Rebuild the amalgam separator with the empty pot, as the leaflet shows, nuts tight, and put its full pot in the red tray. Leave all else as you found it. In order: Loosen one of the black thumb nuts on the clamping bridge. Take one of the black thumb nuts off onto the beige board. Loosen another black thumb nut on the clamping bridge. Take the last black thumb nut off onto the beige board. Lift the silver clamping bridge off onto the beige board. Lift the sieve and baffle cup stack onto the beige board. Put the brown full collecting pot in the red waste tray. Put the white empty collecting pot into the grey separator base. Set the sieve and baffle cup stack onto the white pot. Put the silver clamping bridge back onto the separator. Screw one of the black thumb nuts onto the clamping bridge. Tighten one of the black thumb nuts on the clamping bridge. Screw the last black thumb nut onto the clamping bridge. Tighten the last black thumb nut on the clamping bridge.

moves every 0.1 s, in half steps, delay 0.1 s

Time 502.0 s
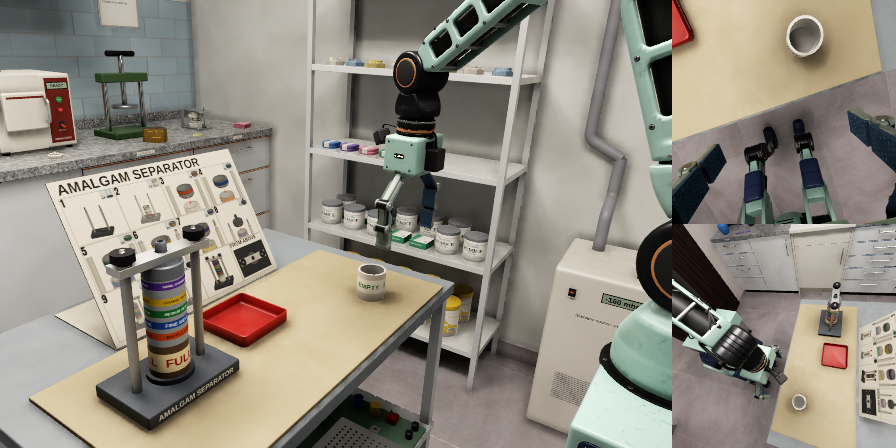C519 R533576458501600499562500579138e577463396

hold
B501503500
B503510500
B506518500
B508524500
B509527500
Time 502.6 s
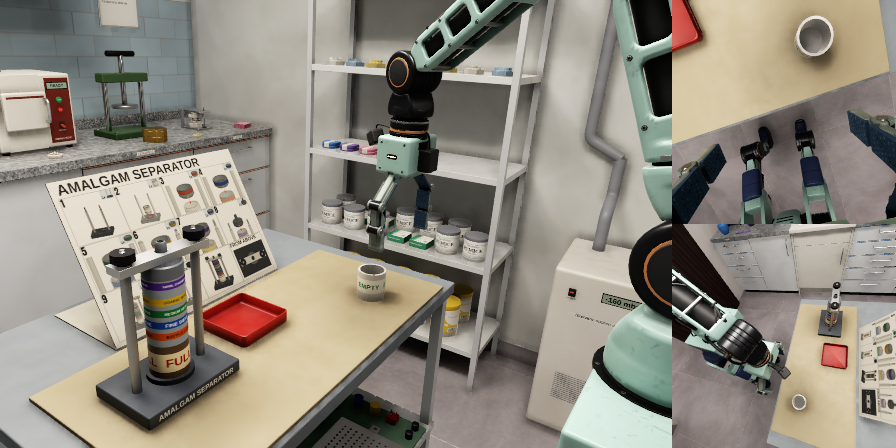C519 R529576455500600499562500579138e574463394

B508525500
B506519500
B503510500
hold
hold
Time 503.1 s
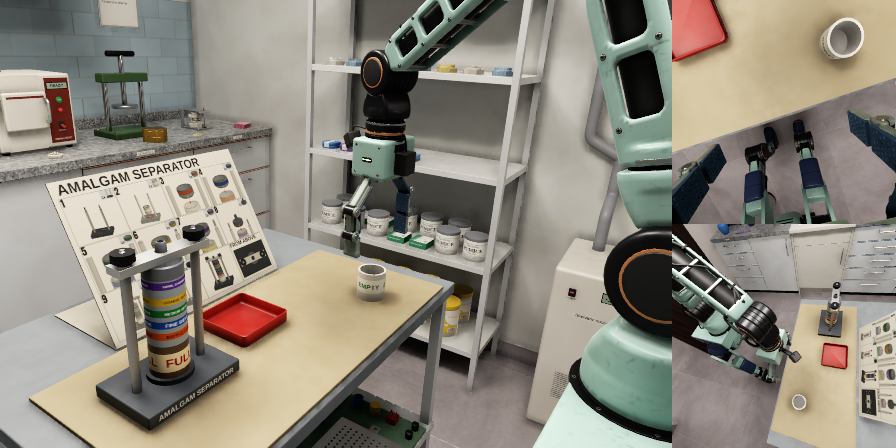C519 R520576449501600500562500579138e564463387

hold
hold
hold
R493490484502498501500
R483478465503494505500
R471462439506490508500
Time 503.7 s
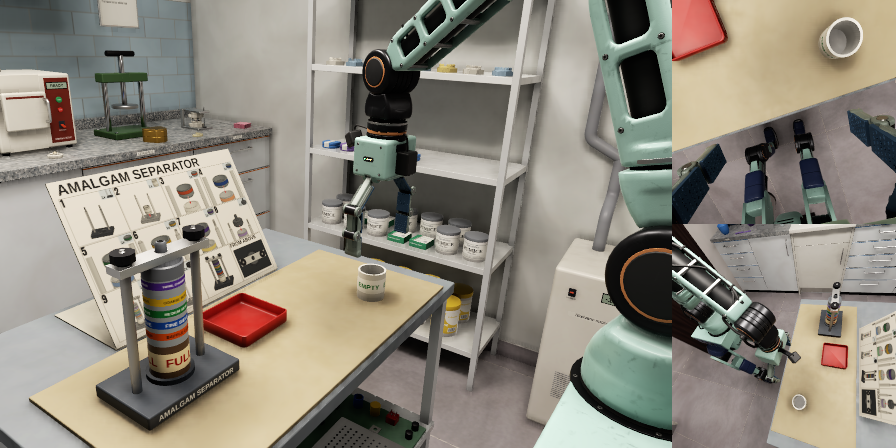C519 R520576448500600500561500579138e565462386

R461448419507488511500
R454440406508486512500
R451438400508486512500
R451438400507486514500
R451438403505486515500
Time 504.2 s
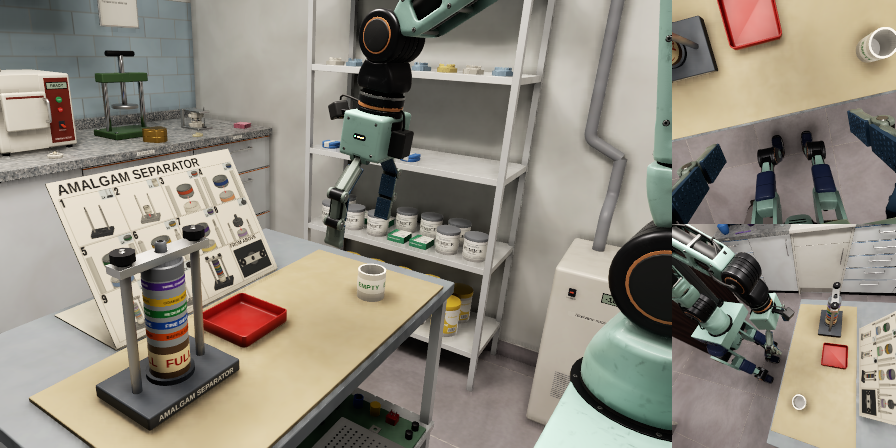C519 R509562427490599507552499585138e577457369

R454440406504486514500
R459448415504486511500
R467462437502490510500
R480474459500494506500
R490488481500496503500
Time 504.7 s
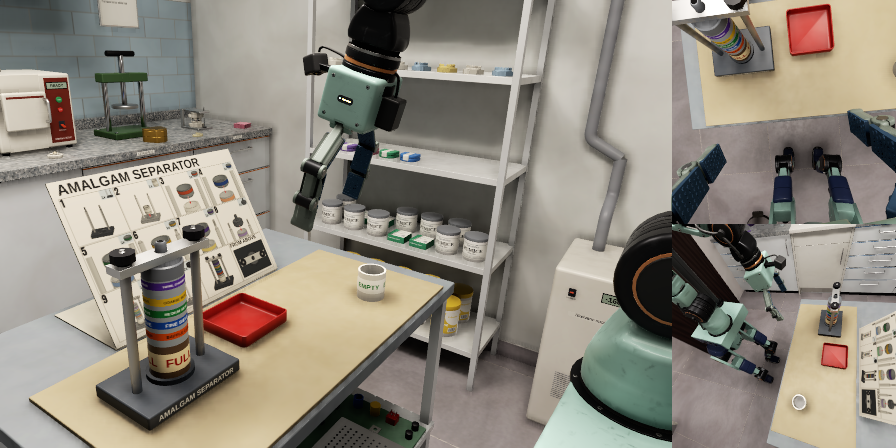C519 R497547404478597511542499591138e589457358

R495496493499498502500
hold
hold
hold
hold
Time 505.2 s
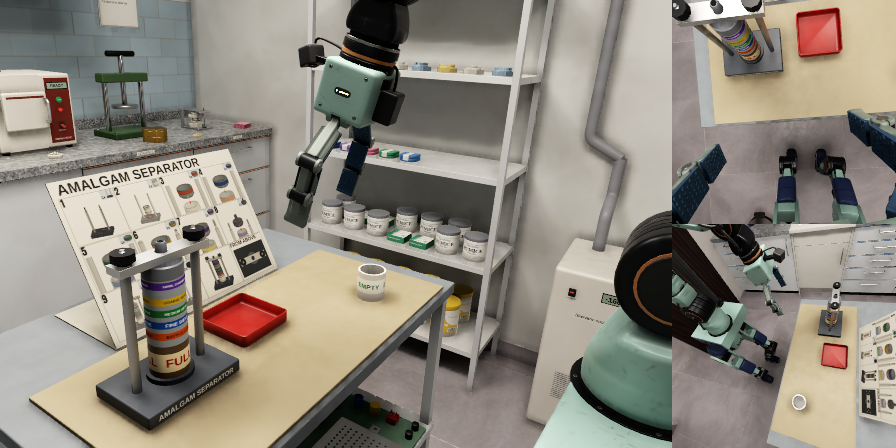C519 R496546401476597510540500591138e590457357

R489502507498516499460
R477502512498538496460
R459504518497562495460
R448508521494580495460
R438508526491594495460
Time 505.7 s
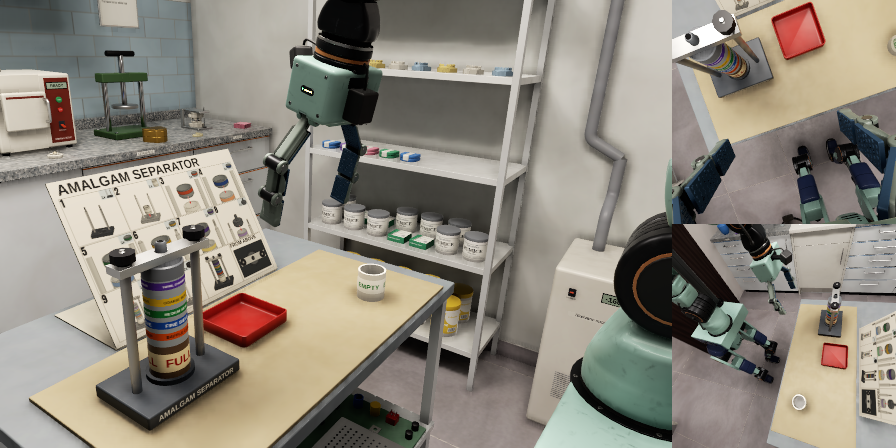C519 R490546404484597516569500572115e583457361

R434508528488602495460
R433508527488606498460
R433508527490604499466
R433508527490604502500
R434508528489604504500
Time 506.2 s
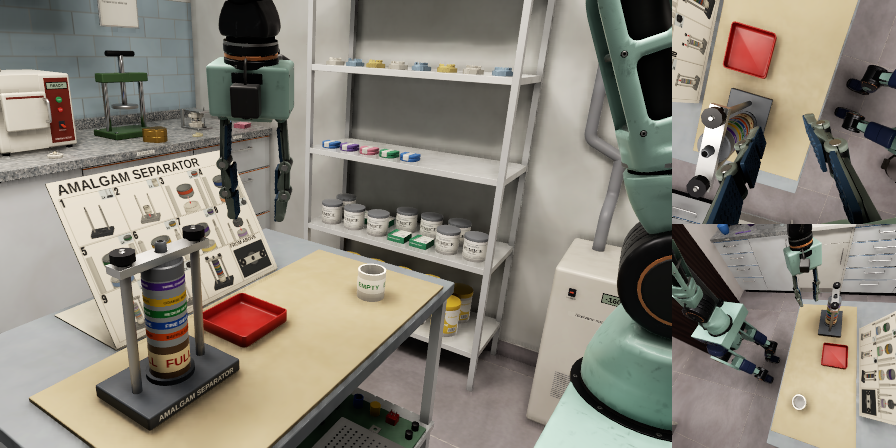C519 R472548412502599513599500486045e556463377

R434508528489606507500
R433506527492604509500
R437506525495596509500
R444506523495588509500
R457504516496566507500
